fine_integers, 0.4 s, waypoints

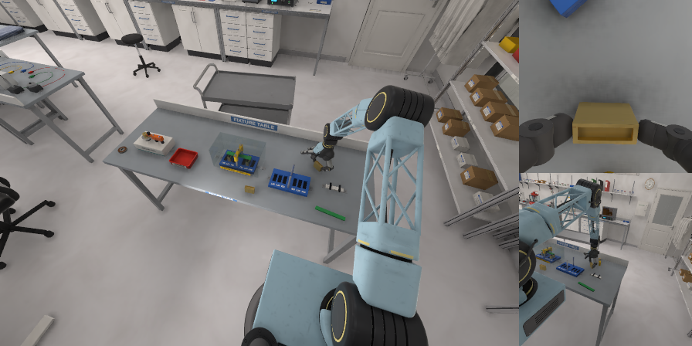R 830 108 33, 2 3 -100, 63 77 3, 55, tips 0 -40 165, 30 125 157, 0 37 164, -30 125 157. Base. Camera 10 226 963, 56 18 -81, 31 -95 0
82970,10847,3349,10556,29511,489,5464,0,-4050,16480,3034,12475,15674,0,3744,16442,-3034,12474,15675,0,0,0

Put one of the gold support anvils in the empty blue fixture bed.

82955,10814,3393,10557,29511,488,3614,0,-3031,16540,3034,11818,16232,0,2009,15881,-3034,11817,16233,29,0,-1
